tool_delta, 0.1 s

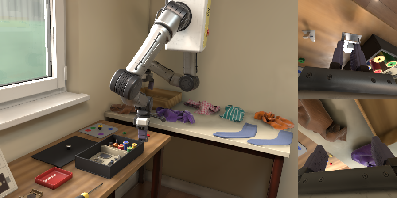R -3 440 1904, -1 100 0, 79 1 61, 94. L 2 574 1406, 0 100 0, -15 0 -99, 19. Base. Camera 638, 2 26 97, 100 -6 0

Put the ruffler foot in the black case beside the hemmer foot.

R500500500 L494508481500500482481 B500500500
